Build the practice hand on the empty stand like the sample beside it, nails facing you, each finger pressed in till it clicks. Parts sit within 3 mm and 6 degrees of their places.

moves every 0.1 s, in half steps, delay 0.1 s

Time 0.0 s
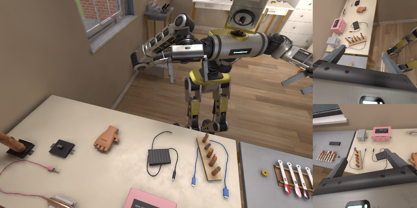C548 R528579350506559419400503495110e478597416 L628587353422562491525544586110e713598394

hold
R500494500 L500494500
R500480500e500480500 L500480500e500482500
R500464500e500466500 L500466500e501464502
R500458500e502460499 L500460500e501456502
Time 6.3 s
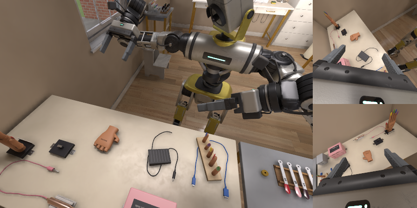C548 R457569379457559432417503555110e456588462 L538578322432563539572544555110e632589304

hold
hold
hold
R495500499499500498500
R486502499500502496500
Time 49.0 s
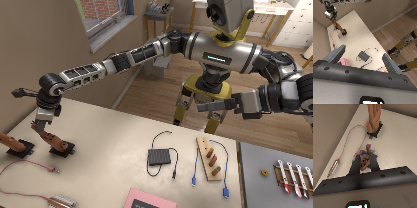C548 R384621329447580472461506592025e456592401 L538578322432562539572544555110e632589304

R577506502498484501500
R593508488497474499500
R603508477496466500500
R606510475496464500500e502530534
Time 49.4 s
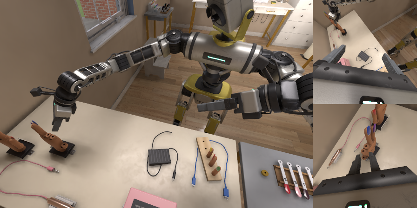C548 R400621330450579465450507586025e454599413 L538578322432562539572544555110e632589304

R609510471496462500500
R609510471494462501500
R609508471494462501500
R610510473497462502500
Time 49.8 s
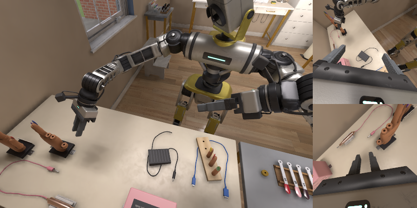C548 R423623324461577449429509569025e454604420 L538578322432562539572544555110e632589304

R610510473497462502500
R610510473496462500500
R610508473494462501500
R609508475494464501500
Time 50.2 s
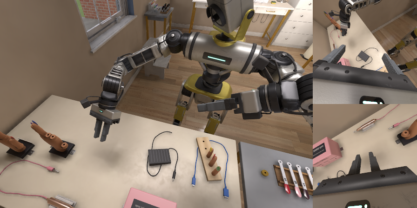C548 R447625319476575438412510546025e455608421 L538578322432563539572544555110e632589304

R609510475496464500500
R609510475496462500500
R610510477497462502500
R610508477495464503500
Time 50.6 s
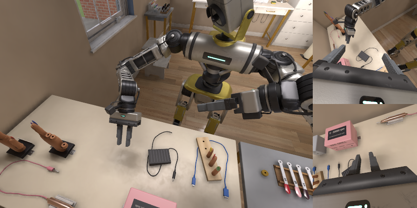C548 R471627313493572431403510520025e458612417 L538578322432563539572544555110e632589304

R610508477494464501500
R610508477496462500500
R610508477496462500500
R610508477494464501500
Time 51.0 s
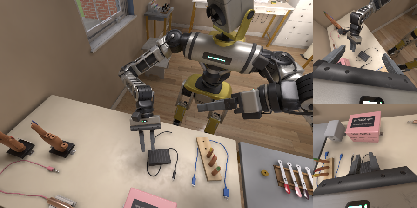C548 R495629309512569429401508492025e462616410 L538578322432563539572544555110e632589304

R610510480494464501500
R608510481497464502500
R610508480497462502500
R610508480494462501500
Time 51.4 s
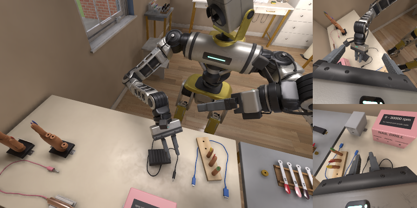C548 R519631304530567432406506465025e469619400 L538578322432563539572544555110e632589304

R609510483494464501500
R609508483496464500500
R606508482497464502500
R602508482495466503500
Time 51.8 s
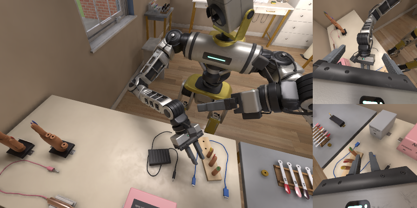C548 R543633300547565440420503440025e478620389 L538578322432563539572544555110e632589304

R582506488496472500500
R554504493497480499500
R527502495498490501500
R511500498
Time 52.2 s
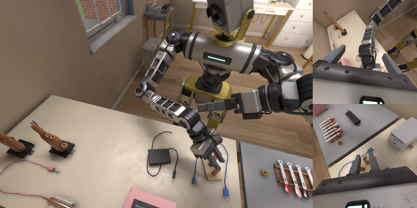C548 R561634297558564450434501425025e487619380 L538578322432563539572544555110e632589304

hold
hold
hold
hold
R500506500
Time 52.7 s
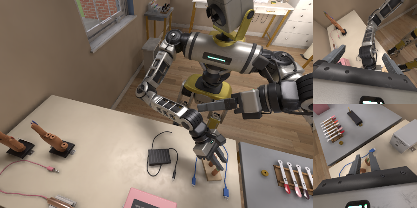C548 R562634297558564450435500424025e487619379 L538578322432563539572544555110e632589304

R500512500500498500500
R500526500
R501540502500496500500
R499552503
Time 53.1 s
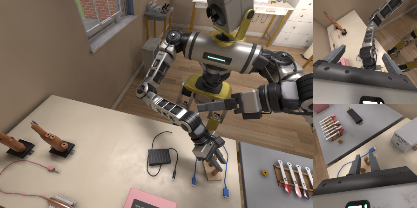C548 R562639297559564451436500423025e488620380 L538578322432563539572544555110e632589304

R498552501
R500544500
R500534500
R501520502
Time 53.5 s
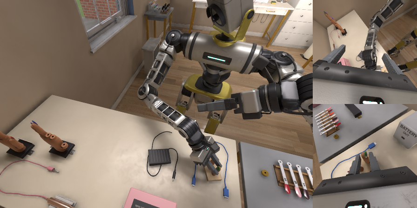C548 R562649297559564452437500422025e489624383 L538578322432563539572544555110e632589304

R500510500
hold
hold
hold
R500498500500500500475
